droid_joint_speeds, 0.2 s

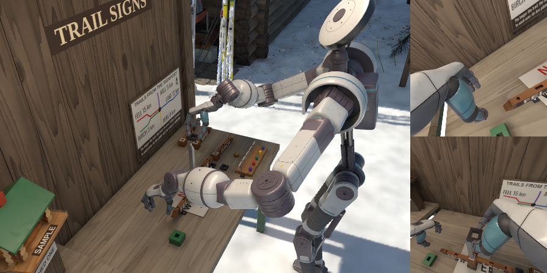R joints 66 9 -62 110 27 -87 88, 598 267 382, 0 50 -86, 100 0 -1, 21, tips 22 28 153, 23 83 155, 9 56 78. L joints 43 78 -53 97 59 -36 29, 628 563 155, 1 0 -100, -100 0 -1, 62, tips 22 -16 153, 29 -98 154, 6 -99 155. Torso joints 552. Base. Camera -111 1559 1347, 38 -74 -56, -90 -43 -3

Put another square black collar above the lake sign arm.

[0.00, -0.09, -0.03, -0.11, -0.06, 0.03, 0.00, 0.95, 0.000, 0.000, 0.000, 0.000, 0.000, 0.000, 0.000, 0.000, 0.000, 0.00, 0.00, 0.00, 0.01, -0.02, -0.01, 0.02, 0.48, 0.000, 0.000, 0.000, 0.000, 0.000, 0.000, 0.000, 0.000, 0.000, 0.000, 0.000, 0.000, 0.00]
